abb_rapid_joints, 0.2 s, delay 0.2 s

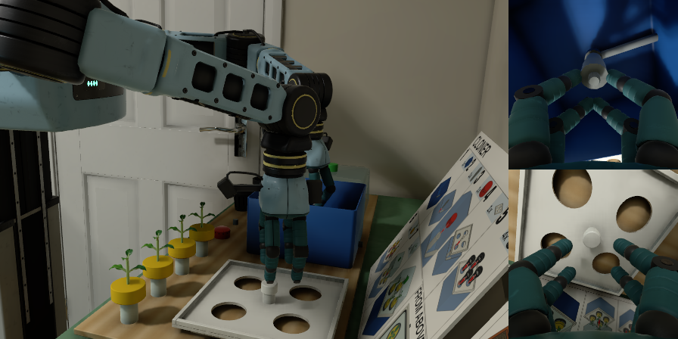R joints 91 47 -107 95 -91 74 124, 496 -220 941, 0 0 -100, -25 97 0, 43, tips 19 -30 131, 19 29 131, -19 29 131, -19 -29 131. L joints 90 14 -104 75 -87 77 34, 514 33 953, 1 1 -100, 89 -46 0, 22, tips 19 20 130, 19 -18 130, -19 -5 130, -19 5 130. Torso joints 763. Base. Camera 554 -832 1219, -16 96 -22, 99 17 3
T_ROB_R: MoveAbsJ [91.0,46.8,-106.8,94.7,-90.7,73.8,123.5], vmax, fine, tool0;
T_ROB_R: g_MoveTo 43.2;
T_ROB_R: Set_thumb [18.6,-29.9,131.2];
T_ROB_R: Set_index [18.6,29.5,131.4];
T_ROB_R: Set_middle [-18.6,29.5,131.4];
T_ROB_R: Set_ring [-18.6,-29.5,131.4];
T_ROB_L: MoveAbsJ [90.0,13.9,-104.1,75.4,-87.3,76.6,33.7], vmax, fine, tool0;
T_ROB_L: g_MoveTo 21.7;
T_ROB_L: Set_thumb [19.0,19.7,130.2];
T_ROB_L: Set_index [18.6,-18.2,130.3];
T_ROB_L: Set_middle [-18.6,-5.0,130.2];
T_ROB_L: Set_ring [-18.6,5.5,130.1];
Set_torso [763.0];
Set_base [0.0,0.0,0.0];

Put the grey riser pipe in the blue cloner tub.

T_ROB_R: MoveAbsJ [91.0,46.8,-106.9,94.6,-90.8,73.7,123.5], vmax, fine, tool0;
T_ROB_R: g_MoveTo 43.5;
T_ROB_R: Set_thumb [18.6,-30.2,131.3];
T_ROB_R: Set_index [18.6,29.7,131.5];
T_ROB_R: Set_middle [-18.6,29.7,131.5];
T_ROB_R: Set_ring [-18.6,-29.7,131.5];
T_ROB_L: MoveAbsJ [89.3,19.2,-104.2,82.0,-88.8,75.6,-27.4], vmax, fine, tool0;
T_ROB_L: g_MoveTo 6.7;
T_ROB_L: Set_thumb [18.6,4.6,125.4];
T_ROB_L: Set_index [18.6,4.4,121.2];
T_ROB_L: Set_middle [-18.6,14.5,118.9];
T_ROB_L: Set_ring [-18.6,-14.0,118.8];
Set_torso [763.8];
Set_base [0.0,-0.2,0.0];
